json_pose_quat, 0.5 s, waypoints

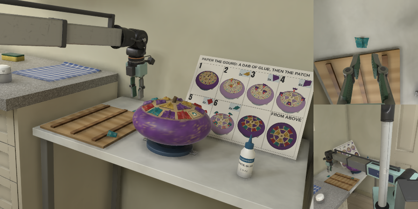R 638 698 885, 8 12 -99, 81 -58 0, 24. Base. Camera 683 -514 1215, 3 96 -29, 100 -1 8
{"arm": {"position": [0.638, 0.698, 0.885], "rotation": [0.036, -0.886, -0.457, -0.065], "gripper": 0.024}, "base": [0.000, 0.000, 0.000]}

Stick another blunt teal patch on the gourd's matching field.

{"arm": {"position": [0.636, 0.716, 0.868], "rotation": [0.030, -0.902, -0.426, -0.066]}}
